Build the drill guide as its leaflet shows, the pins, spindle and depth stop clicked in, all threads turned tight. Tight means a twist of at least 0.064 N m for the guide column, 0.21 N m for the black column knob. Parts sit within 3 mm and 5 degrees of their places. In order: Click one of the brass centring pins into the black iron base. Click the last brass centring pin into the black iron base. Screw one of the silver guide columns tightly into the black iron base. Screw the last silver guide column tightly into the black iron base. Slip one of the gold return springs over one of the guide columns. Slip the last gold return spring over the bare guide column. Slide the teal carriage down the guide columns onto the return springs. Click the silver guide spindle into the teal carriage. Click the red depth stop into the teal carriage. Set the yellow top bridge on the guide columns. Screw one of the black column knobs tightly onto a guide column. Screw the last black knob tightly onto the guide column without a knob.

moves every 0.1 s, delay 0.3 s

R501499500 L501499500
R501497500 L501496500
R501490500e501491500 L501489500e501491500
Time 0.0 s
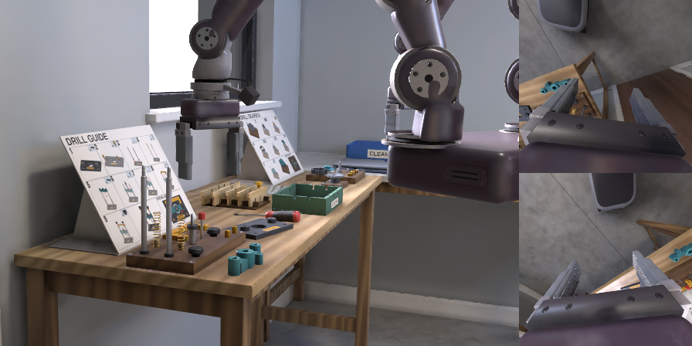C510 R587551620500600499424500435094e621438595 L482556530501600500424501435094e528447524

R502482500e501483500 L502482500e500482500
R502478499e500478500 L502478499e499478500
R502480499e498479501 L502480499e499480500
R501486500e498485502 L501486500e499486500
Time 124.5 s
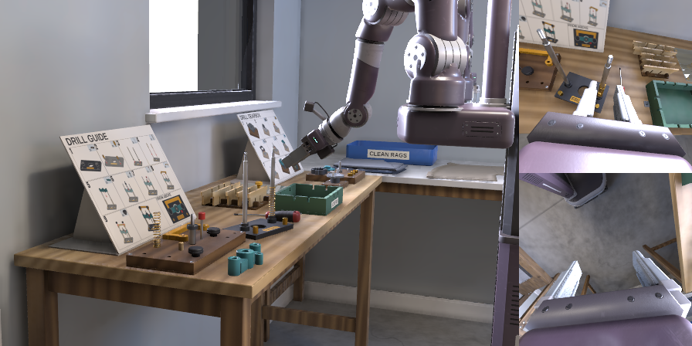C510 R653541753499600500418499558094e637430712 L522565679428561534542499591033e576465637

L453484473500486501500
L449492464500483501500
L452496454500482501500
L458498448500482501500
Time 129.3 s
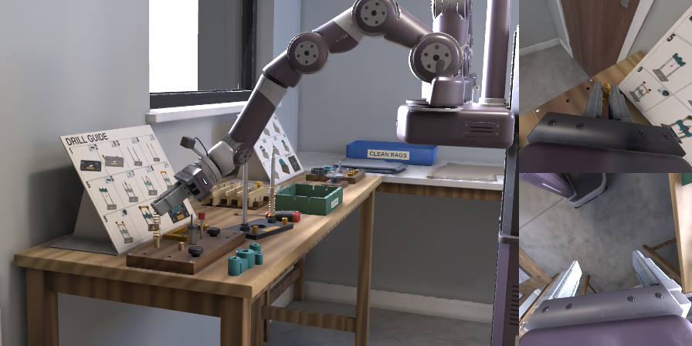C510 R653541753499600500418499558094e637430712 L446585604426557465457500590017e530495615

hold
hold
hold
L507493506500502500500
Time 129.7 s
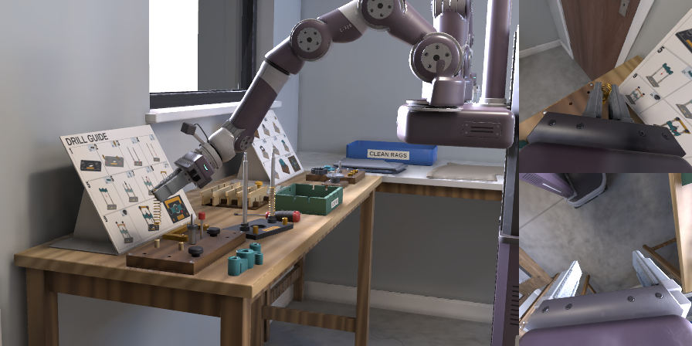C510 R653541753499600500418499558094e637430712 L446580603426557465457500590017e530492615

L514486514500505500500
L523477526500508500500
L530469536500510500500
L535464541500512500500
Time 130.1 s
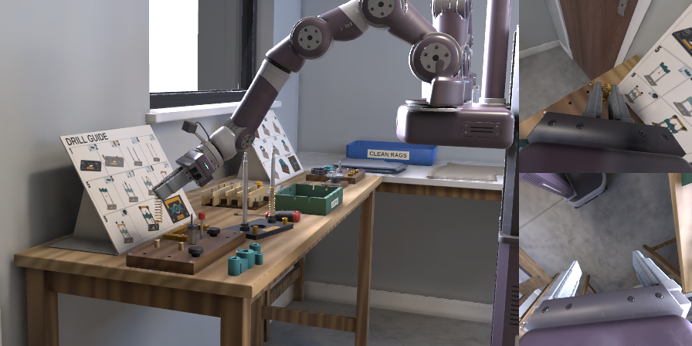C510 R653541753499600500418499558094e637430712 L448578606425557467460500592017e532489616

L538462543500513500500
L538462543501514500500
L537463543501515499500
L538463544500516499500
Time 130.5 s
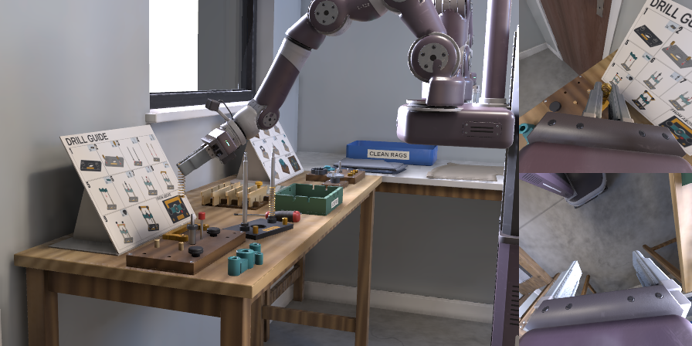C510 R653541753499600500418499558094e637430712 L462563623420557480476500597017e544473621

L538464544500516500500
L537466543500516500500
L535471541500515500500
Re500501500 L528482533500513499500e518483501
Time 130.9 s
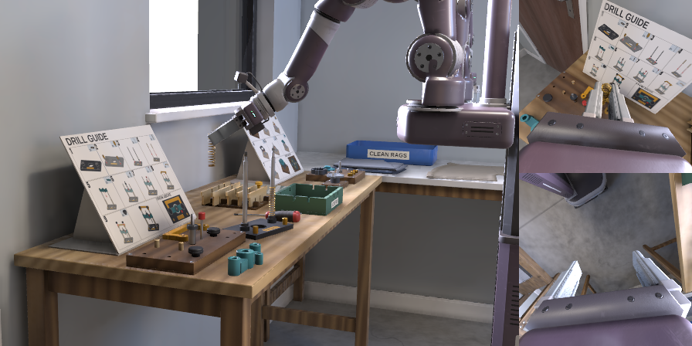C510 R653541753499600500418499558094e637430712 L478548642418557498498500600017e560458623

Re500502500 L520494523500509499500e508490504
L510502512500505500500e502498504
L502505504e500503503
L500504500e499503501
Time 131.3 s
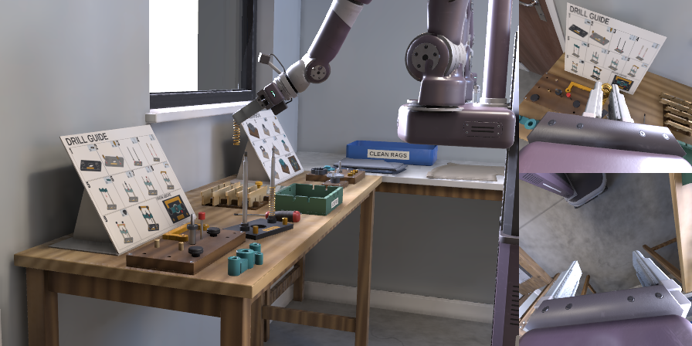C510 R653541753499600500418499558094e637430712 L490540656419557512515500599017e568451623

Le500501500
hold
hold
L502500500
